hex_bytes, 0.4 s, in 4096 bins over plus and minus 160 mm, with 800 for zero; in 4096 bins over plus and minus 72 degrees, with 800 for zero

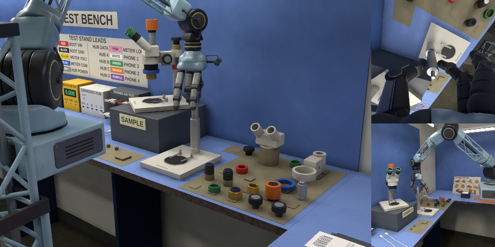R 22 377 1550, 0 100 -6, -34 -6 -94, 23, tips 0 -26 176, 30 94 176, 0 20 177, -30 95 176. Base. Camera 599, 0 29 96, 100 2 0

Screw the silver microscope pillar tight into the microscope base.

80280E7FB80381E572D238007EC80C80080080080081A7FE800800800800800800
